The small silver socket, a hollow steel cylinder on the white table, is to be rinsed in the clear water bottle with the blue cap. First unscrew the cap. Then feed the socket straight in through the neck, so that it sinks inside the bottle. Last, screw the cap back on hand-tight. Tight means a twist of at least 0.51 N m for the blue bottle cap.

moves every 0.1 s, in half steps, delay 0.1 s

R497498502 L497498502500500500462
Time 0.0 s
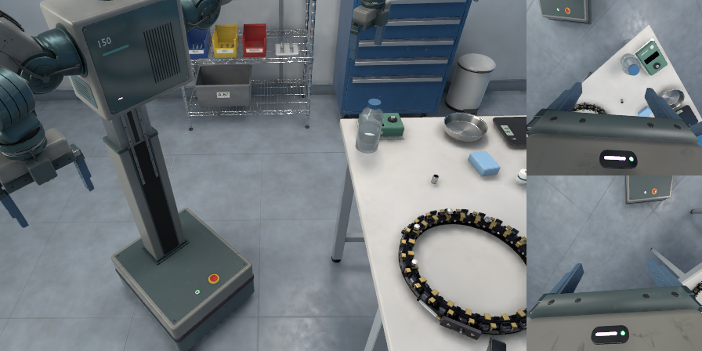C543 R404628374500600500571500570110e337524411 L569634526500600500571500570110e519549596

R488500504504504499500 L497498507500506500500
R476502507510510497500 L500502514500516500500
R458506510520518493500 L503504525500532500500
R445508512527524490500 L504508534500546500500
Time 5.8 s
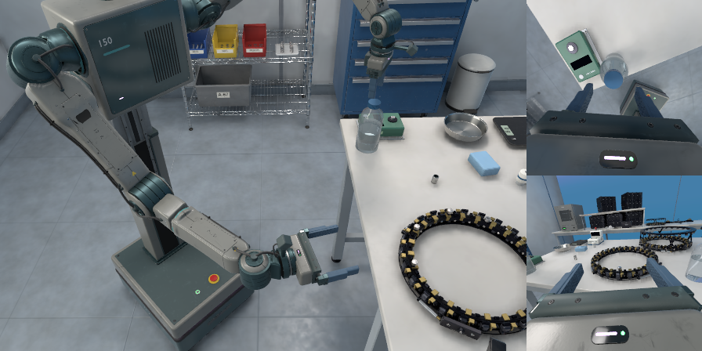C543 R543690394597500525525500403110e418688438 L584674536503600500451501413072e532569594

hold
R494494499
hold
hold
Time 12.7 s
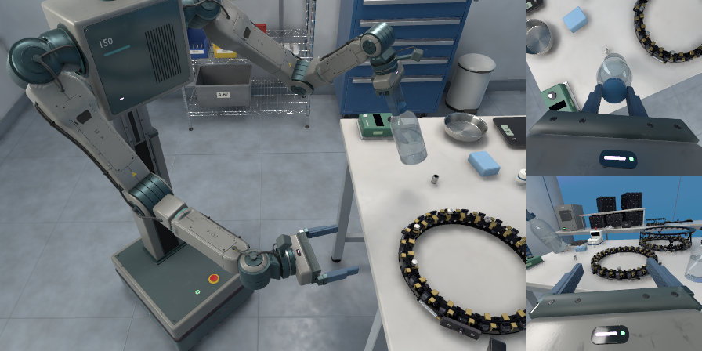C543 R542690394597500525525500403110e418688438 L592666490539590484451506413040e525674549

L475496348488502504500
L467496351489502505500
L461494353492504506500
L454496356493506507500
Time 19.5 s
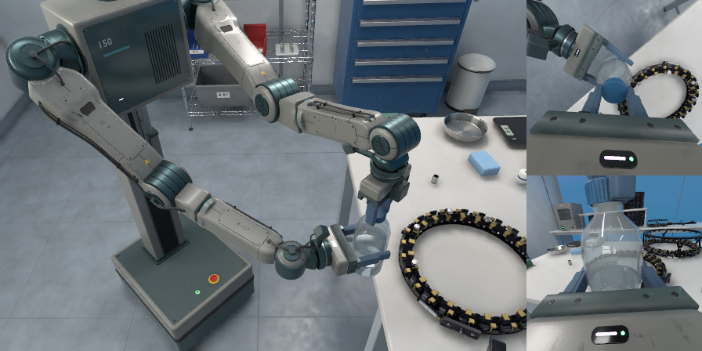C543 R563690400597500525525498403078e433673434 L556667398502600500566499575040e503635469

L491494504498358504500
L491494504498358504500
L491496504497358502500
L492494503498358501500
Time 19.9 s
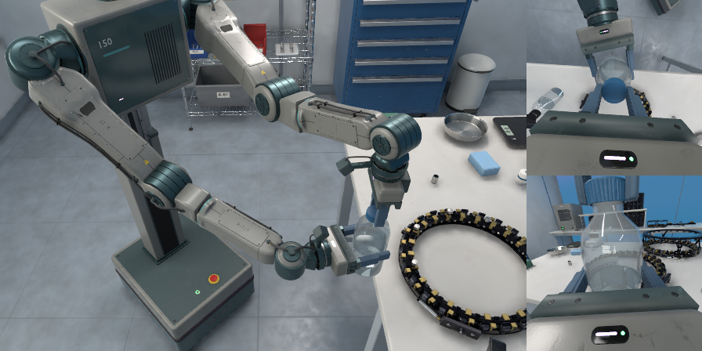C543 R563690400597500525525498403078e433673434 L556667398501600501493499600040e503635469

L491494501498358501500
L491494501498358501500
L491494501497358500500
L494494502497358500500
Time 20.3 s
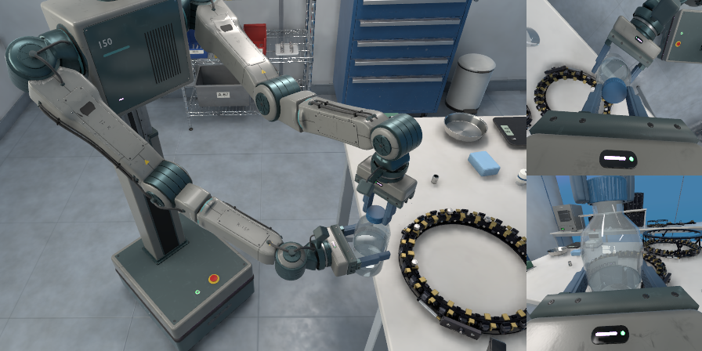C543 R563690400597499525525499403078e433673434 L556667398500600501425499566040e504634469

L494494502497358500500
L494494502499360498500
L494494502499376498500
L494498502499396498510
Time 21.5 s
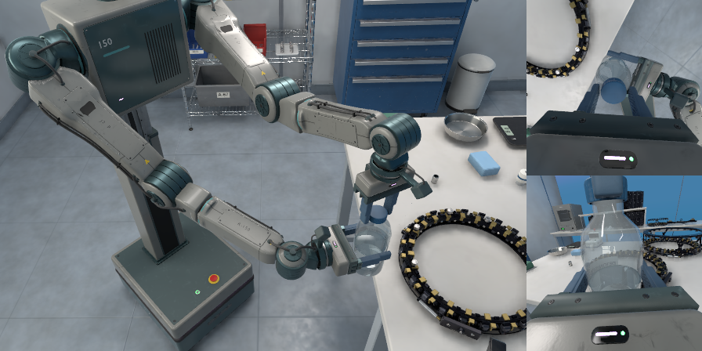C543 R563690400597500525525500403078e434673434 L556667398500600500409500459050e503635469

L495496503500582500500
L495496503500610500500
L495496503500630500500
L495496503500638500500
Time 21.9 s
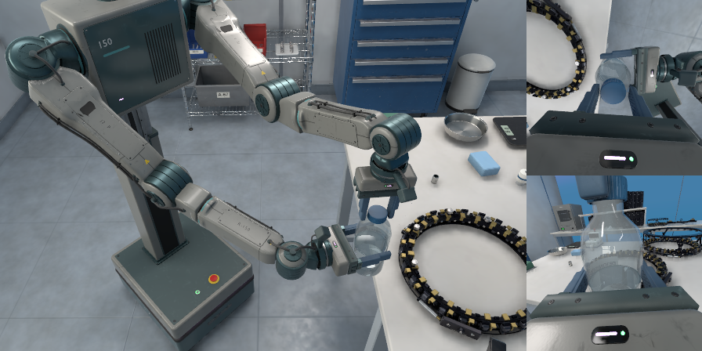C543 R563690400597500525525500403078e434673434 L556667398500600500400500502050e503635469

L497494502500642500500
L497494502500642500500
L497494502500642500500
L496496505500642500500
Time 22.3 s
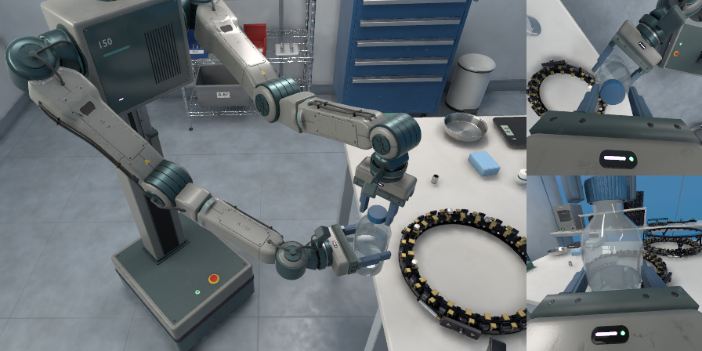C543 R563690400597500525525500403078e434673434 L556667398500600500430500571050e503635469

L496496505500642500500
L496496505500640500500
L495496503500624500500
L495496503500602500500
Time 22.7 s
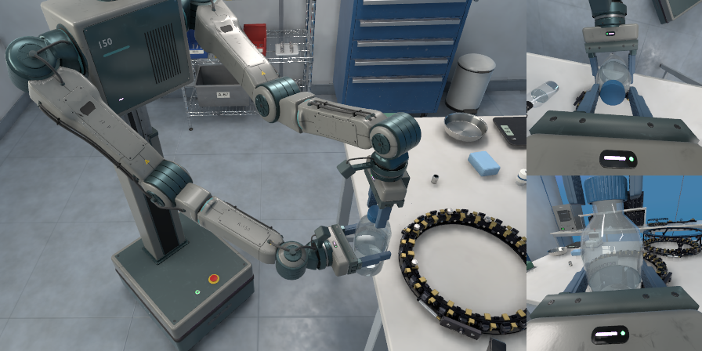C543 R563690400597500525525500403078e434673434 L556667398500600500499500600050e503635469

L495496503500566500500
L497496502500536500500
hold
L497496502500504500460
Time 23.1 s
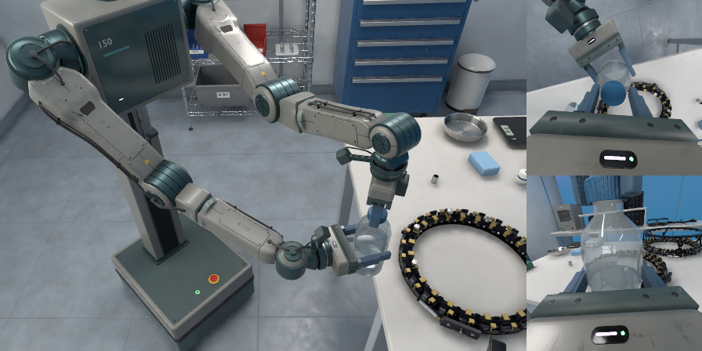C543 R563690400597500525525500403078e434673434 L556667398500600500536500593050e503635469

L495496503500500500460
L495496503500500500460
L495496503500500500460
L495496503500500500490
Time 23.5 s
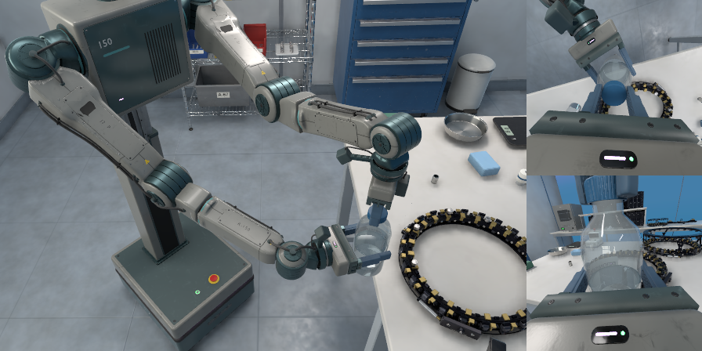C543 R563690400597500525525500403078e434673434 L556667398500600500537500593040e503635469

L495496503500500500490
L495496503500496500490
L495496503500478500500
L495496503500452500500
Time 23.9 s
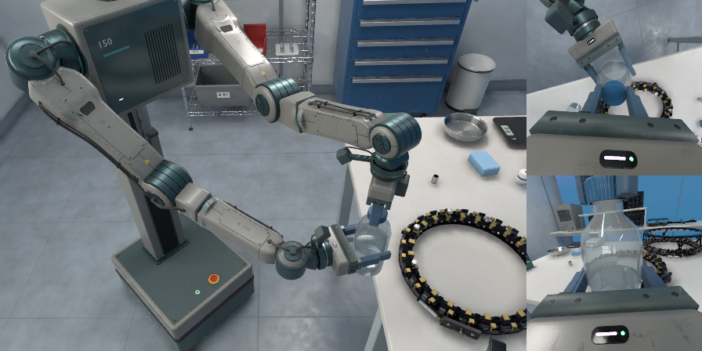C543 R563690400597500525525500403078e434673434 L556667398500600500536500593040e503635469

L495494503500418500500
L496494505500390500500
L496494505500370500500
L496494505500362500500
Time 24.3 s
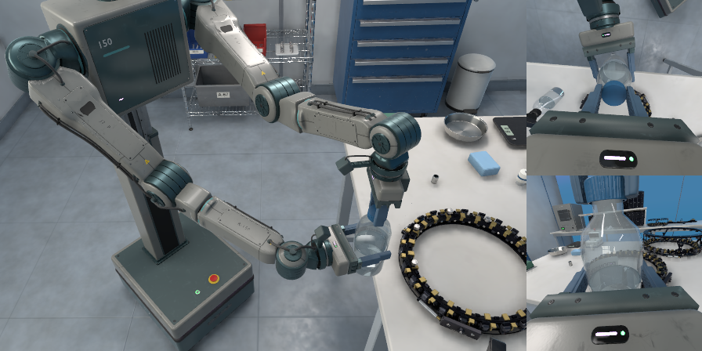C543 R563690400597500525525500403078e434673434 L556667398500600499493501600040e503635469

L496494505501358502500
L496494505501358502500
L495494506501356502500
L495494506501356502500
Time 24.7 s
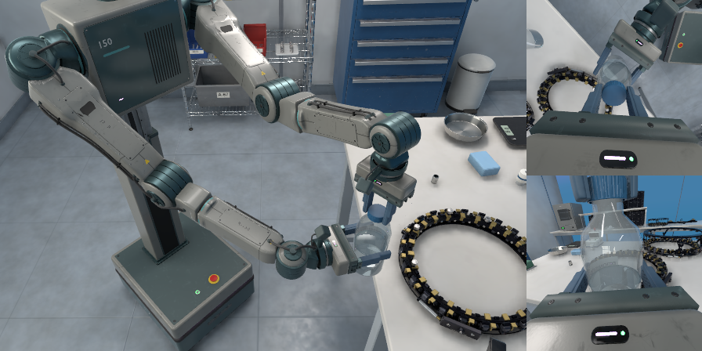C543 R563690400597501525525499403078e434673434 L556667398501600499425501566040e503635469

L495494506502356503500
L493494507502360503500
L493494507502376503500
L492494506501398504500
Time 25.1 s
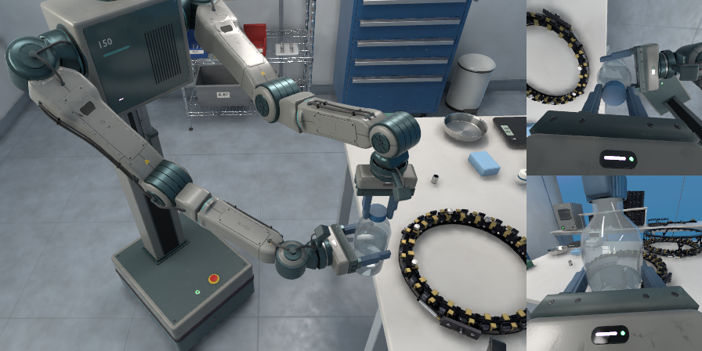C543 R563690400597501525525499403078e434673434 L556666398502600499400502494040e503635469

L492492506501432504500
L495490506
hold
hold
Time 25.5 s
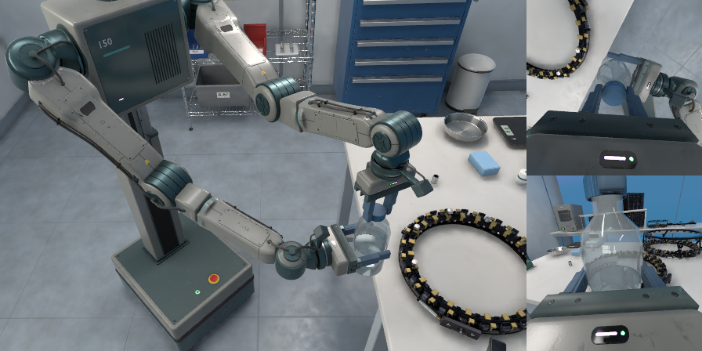C543 R563690400597499525525499403078e433673434 L556666398500600499409500458040e503635469

hold
L495494503
hold
hold
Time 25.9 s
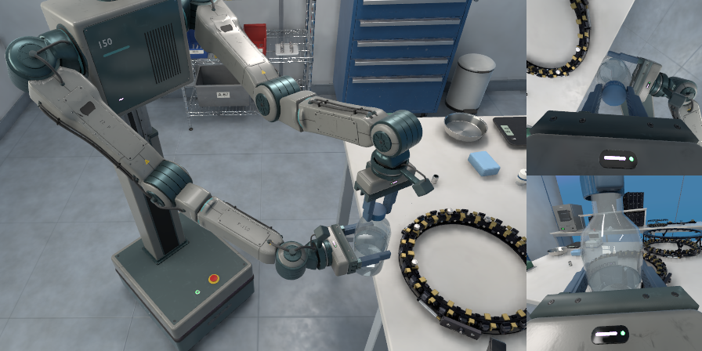C543 R563690400597500525525499403078e433673434 L556666398500600500409500458040e504635469

L495482503
L497468507
L515460521500498500500
L537462538500496500500
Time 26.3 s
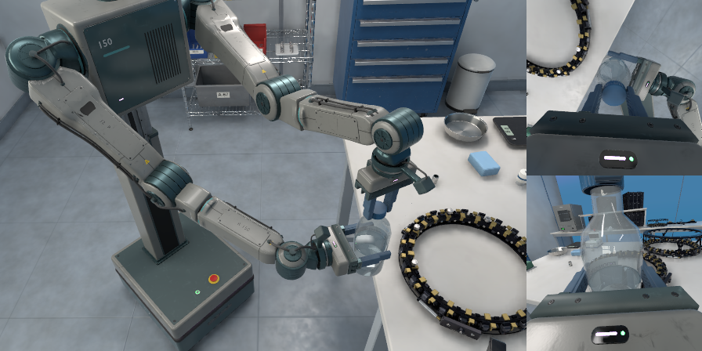C543 R563690400597500525525500403078e434673434 L556664398500600500409500458040e504634469

L565478560499490498500
L582496577498486497500
L585524592498484497500
L575550599497488495500
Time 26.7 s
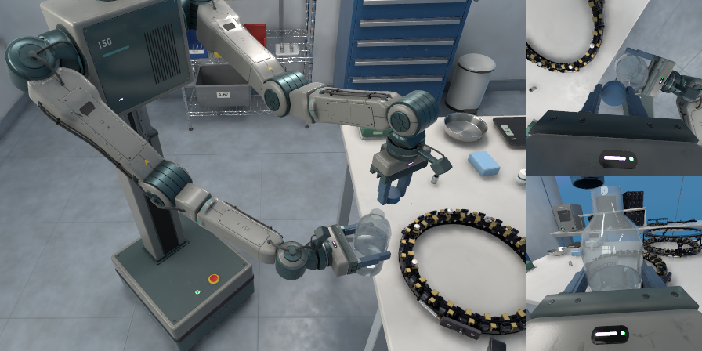C543 R563690400597500525525500403078e434673434 L566661407501600499412500453040e509633473

L559572600498492497500
L544586599498494497500
L535594598502494499500
L531598598
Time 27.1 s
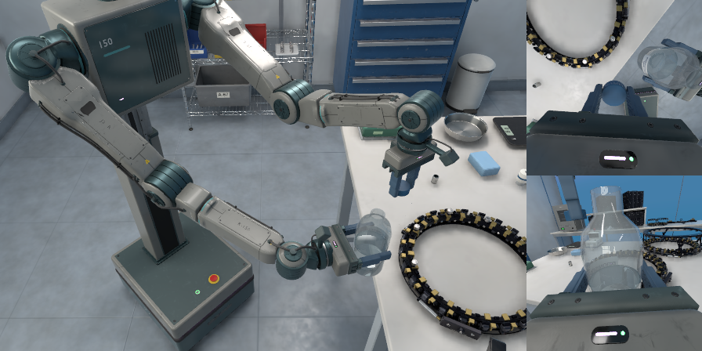C543 R563690400597500525525500403078e434673434 L576672422502600498415501448040e514646483

L529600600504496502500
L525600600
L522600600503498505500
L519600599502498503500
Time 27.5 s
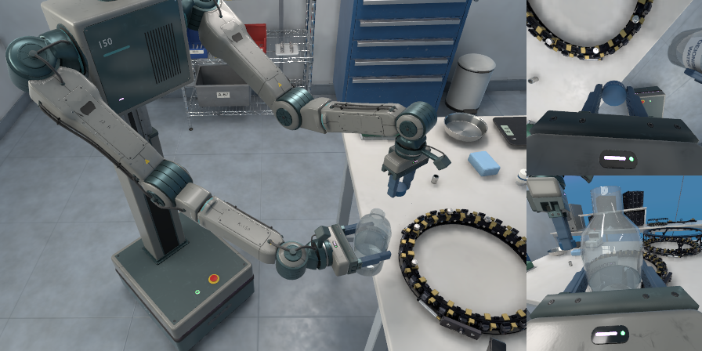C543 R563690400597500525525500403078e434673434 L582689438501600499416501446040e516659495

L516600592
L512598582
L509594565502498499500
L505588545
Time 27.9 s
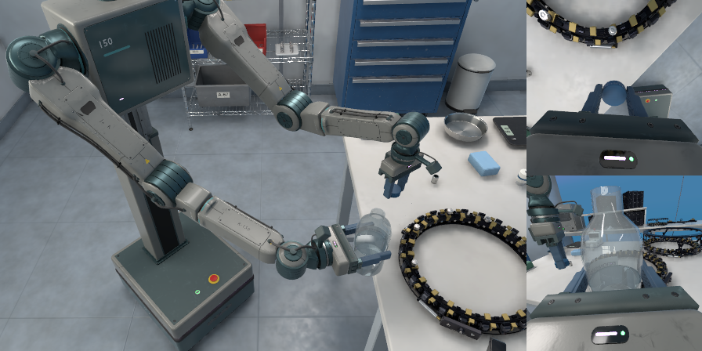C543 R563690400597500525525500403078e434673434 L585706452500600500416500446040e516670507

L501586526
L498584514
L497582507
L496576505
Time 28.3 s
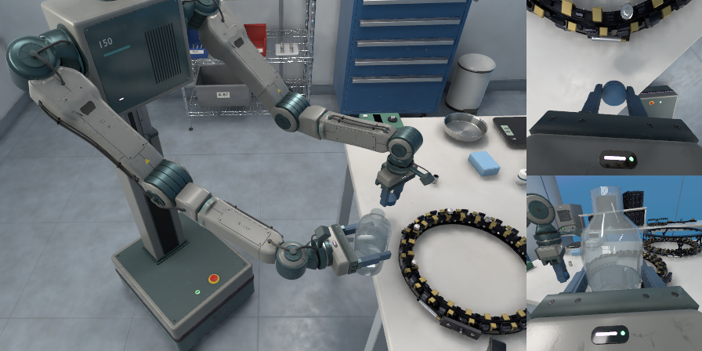C543 R563690400597500525525500403078e434673434 L586720456500600501416500445040e515674512

L497562502
L497544502
L496524501
hold
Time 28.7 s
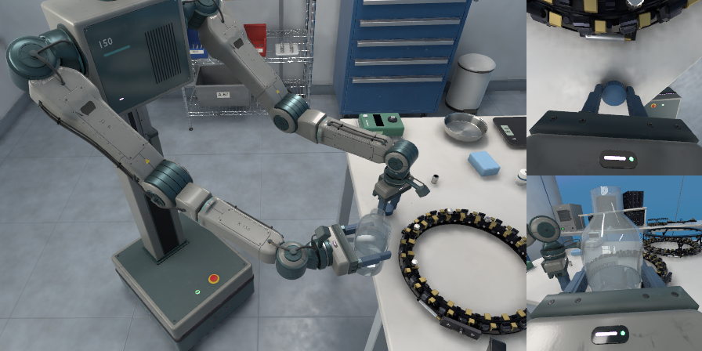C543 R563690400597500525525500403078e434673434 L586731457500600501416500445040e513676512

hold
hold
hold
hold
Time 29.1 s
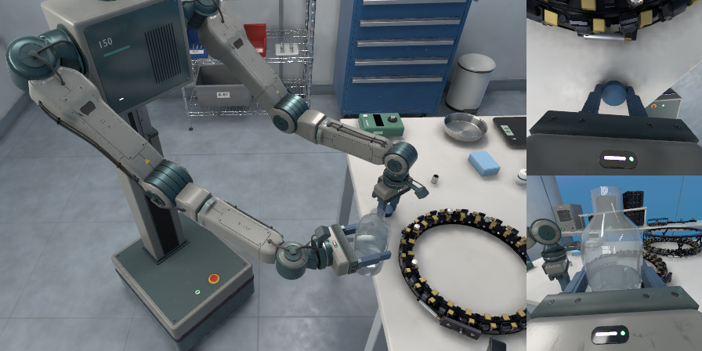C543 R563690400597500525525500403078e434673434 L586732457500600501416501445040e513676512

hold
L499494498
L498494497
hold
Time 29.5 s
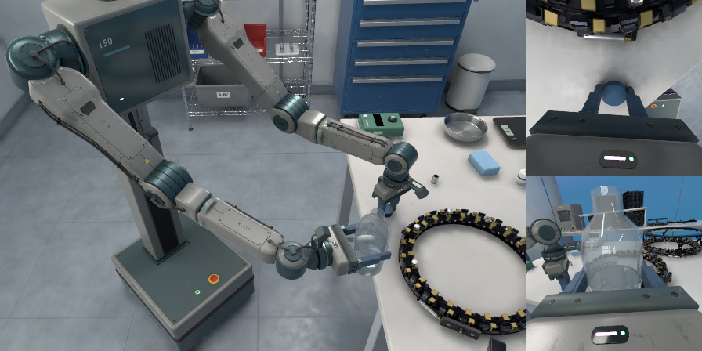C543 R563690400597500525525500403078e434673434 L586732457500600501416500445040e513676512

hold
hold
hold
L497496502500500500516
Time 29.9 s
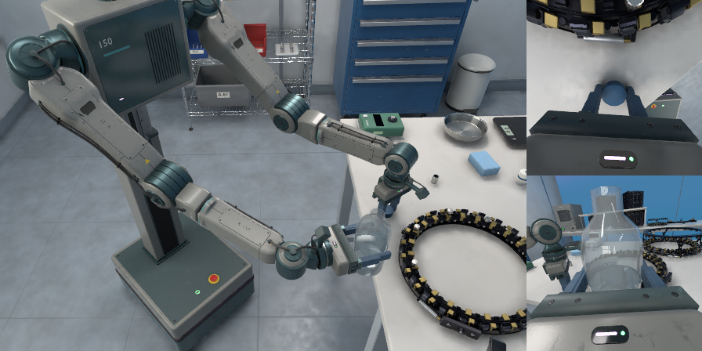C543 R563690400597500525525500403078e434673434 L586731456500600501416501445040e513675512

hold
hold
hold
L496494501
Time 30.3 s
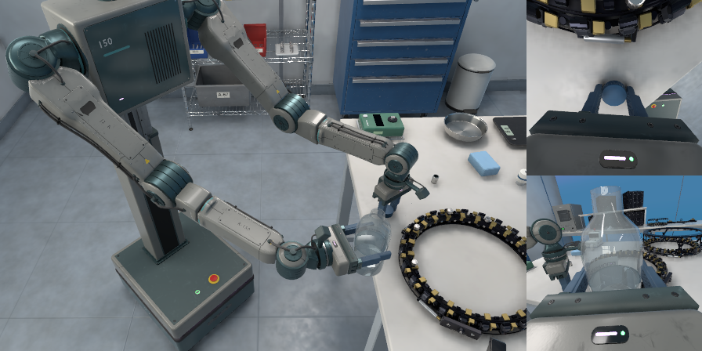C543 R563690400597500525525500403078e434673434 L586732456500600501416500445051e513675512

hold
L496486501
L496474501
L498452501
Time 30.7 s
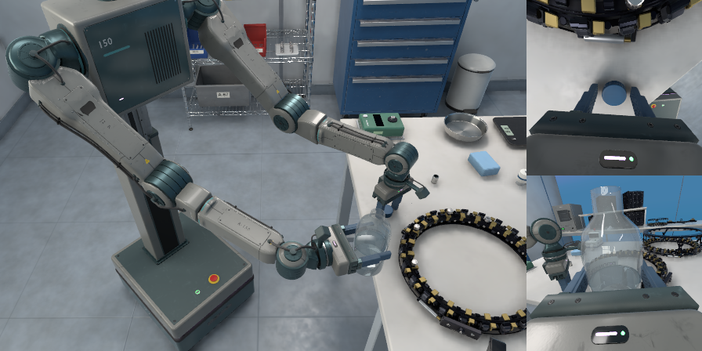C543 R563690400597500525525500403078e434673434 L586731456500600501416500445056e513675512

L501428504
L518418519495496496500
L546422541489490491500
L574444565485484486482
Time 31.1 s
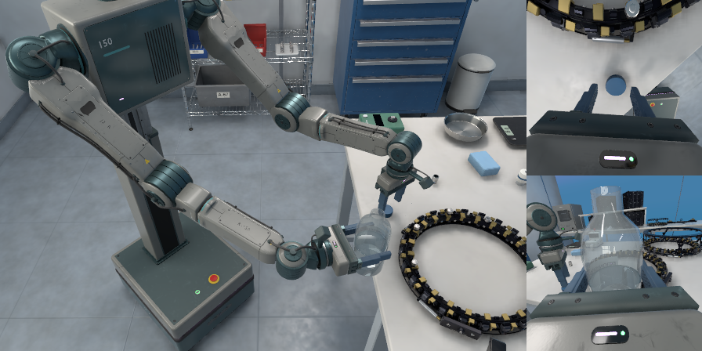C543 R563690400597500525525500403078e434673434 L587721457501600499417501444056e514675513

L594468580481482484500
L603488589480480482500
L607498591479480481500
L607502591478478479500
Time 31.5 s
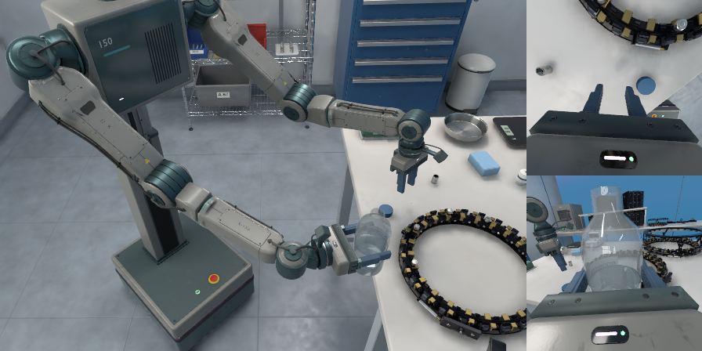C543 R563690400597500525525500403078e434673434 L602716470510599490423501436038e521674523

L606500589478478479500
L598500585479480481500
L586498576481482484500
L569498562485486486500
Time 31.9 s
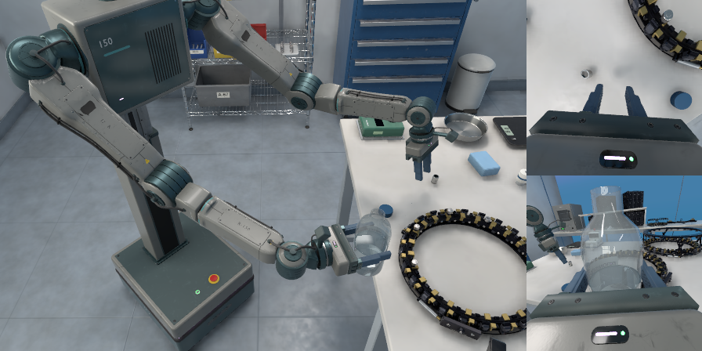C543 R563690400597500525525500403078e434673434 L619717483522596481431501428038e526671536

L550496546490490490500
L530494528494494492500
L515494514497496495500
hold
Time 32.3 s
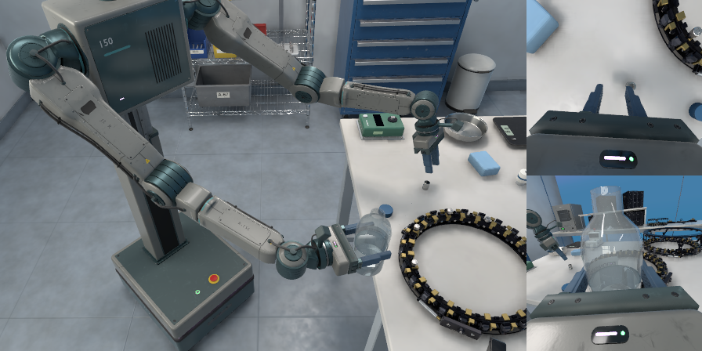C543 R563690400597500525525500403078e434673434 L628718491528593477435500424038e529668541

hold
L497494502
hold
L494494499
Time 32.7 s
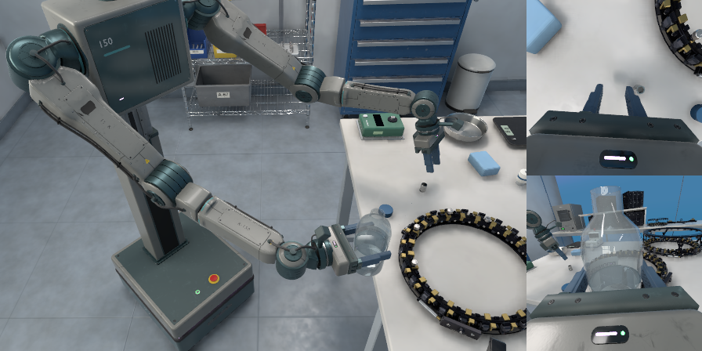C543 R563690400597500525525500403078e434673433 L628718491528593476436500423038e529668542

L487496492501502502500
L478496479505506504500
L464496464509510509500
L456498453512514513500
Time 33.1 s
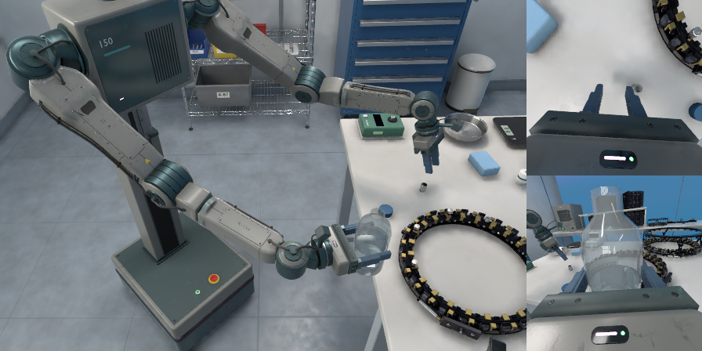C543 R563690400597500525525500403078e434673434 L627718489527594477434500425038e529668541

L456508448513514515500
L461518452512512513500
L476532463509508509500
L488542477
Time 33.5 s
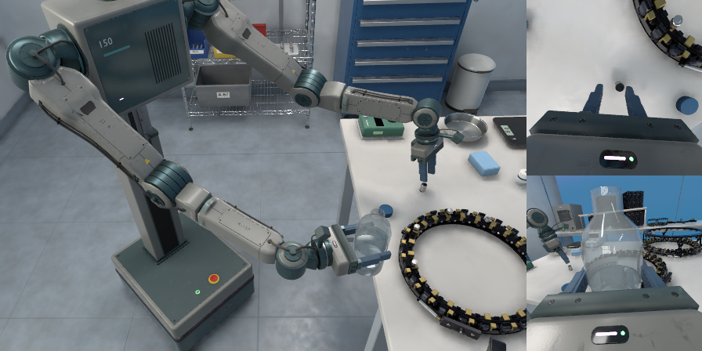C543 R563690400597500525525500403078e434673434 L621720481518597482429500429038e529667533

L498540487
L500532493
L499516498
hold
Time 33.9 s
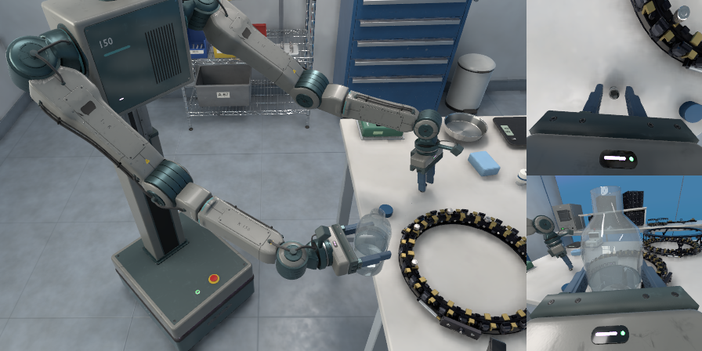C543 R563690400597500525525500403078e434673434 L621727479516597483428500430038e530664527

L496498501
hold
hold
hold
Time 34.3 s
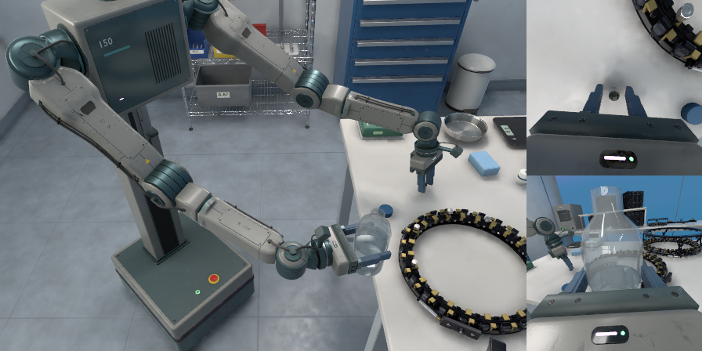C543 R563690400597500525525500403078e434673434 L621728479517597483428500430038e530664527

L496494501500500500462
hold
hold
hold
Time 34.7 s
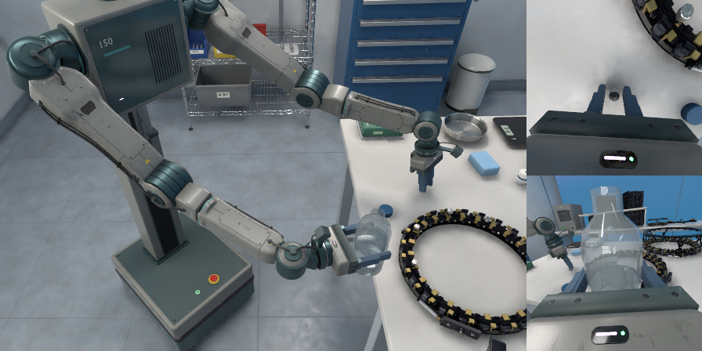C543 R563690400597500525525500403078e434673434 L621728479516597483428500430019e530664527

hold
hold
L497488502
L497474502
L496450501
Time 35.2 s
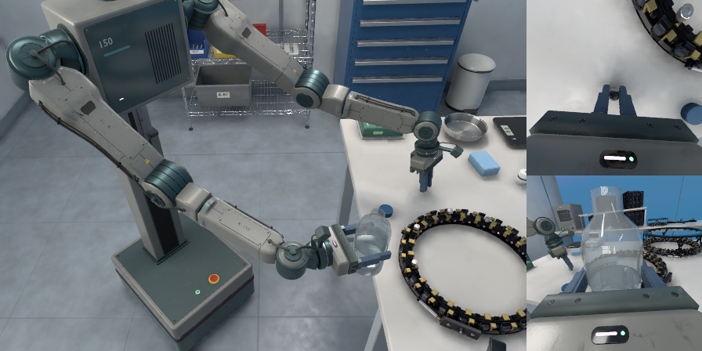C543 R563690400597500525525500403078e434673434 L621728479516597483428500430016e530664527

L494426499
L487406489500502500500
L479390471500504500500
L466388446500508500500
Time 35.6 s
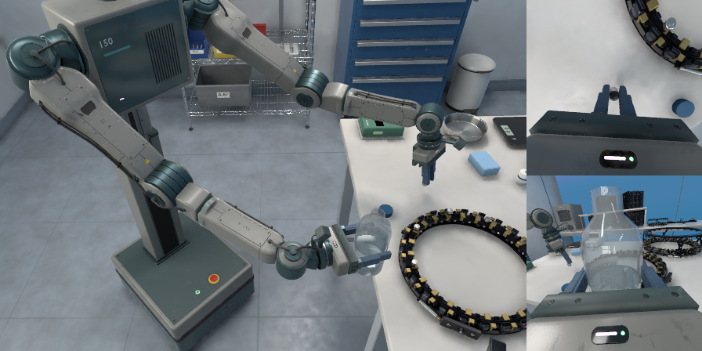C543 R563690400597500525525500403078e434673434 L621719478517597483428500430016e530664528

L457394423500512500500
L448404407500514500500
L444412397500516500500
L437418395500516500500
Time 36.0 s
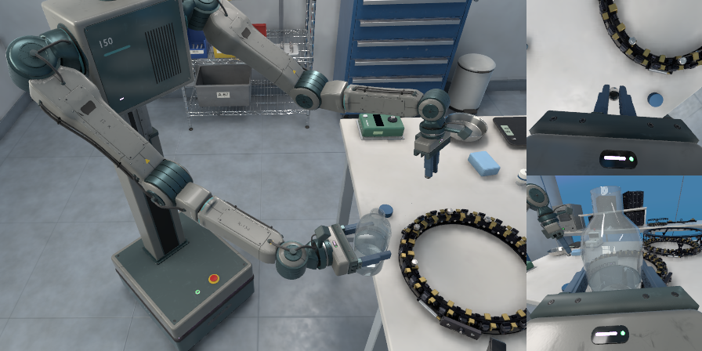C543 R563690400597500525525500403078e434673434 L616702468516597482424500434016e529663523

L434420394500516500500
L431422397500516500500
L430422398500516500500
L428422399500516500500
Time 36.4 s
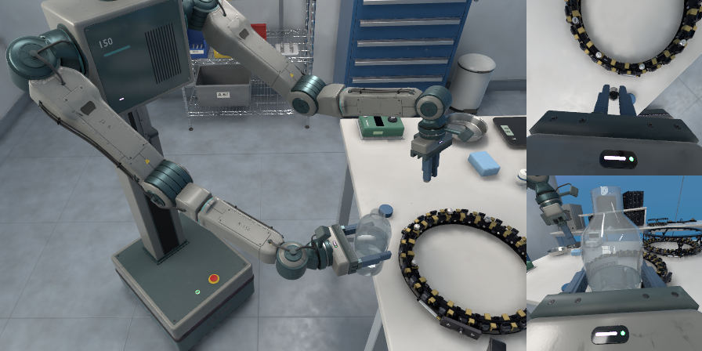C543 R563690400597500525525500403078e434673434 L606690451514597481419500441016e526660512

L425422401500516500500
L420420402500516500500
L419422403500516500500
L417420407500516500500
